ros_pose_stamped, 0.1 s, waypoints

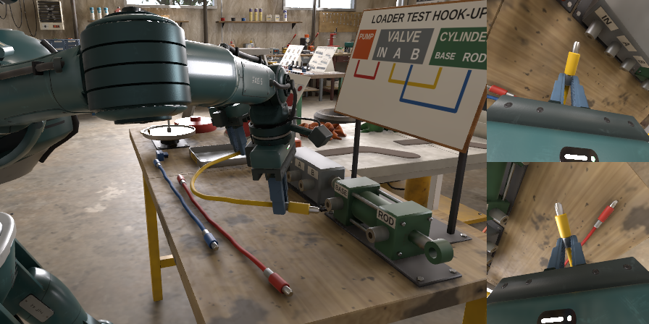R 487 -242 110, 17 5 -98, -61 -78 -15, 13. L 537 111 111, 25 -7 -96, 37 -91 17, 13. Base. Camera 210 -836 390, 32 90 -30, 94 -33 -1
right_pose: {position: {x: 0.4875, y: -0.2416, z: 0.1101}, orientation: {x: -0.940, y: 0.329, z: -0.070, w: 0.053}}
right_gripper: {position: 0.0128}
left_pose: {position: {x: 0.5372, y: 0.1109, z: 0.1107}, orientation: {x: 0.971, y: 0.197, z: 0.118, w: 0.063}}
left_gripper: {position: 0.0127}
base: {forward: 0.0000, left: 0.0000, turn_left: 0.000}

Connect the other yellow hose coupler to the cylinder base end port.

right_pose: {position: {x: 0.5010, y: -0.2294, z: 0.1057}, orientation: {x: -0.958, y: 0.270, z: -0.068, w: 0.067}}
right_gripper: {position: 0.0000}
left_pose: {position: {x: 0.5404, y: 0.1023, z: 0.1110}, orientation: {x: 0.977, y: 0.165, z: 0.117, w: 0.074}}
left_gripper: {position: 0.0003}
base: {forward: 0.0002, left: -0.0002, turn_left: -0.001}
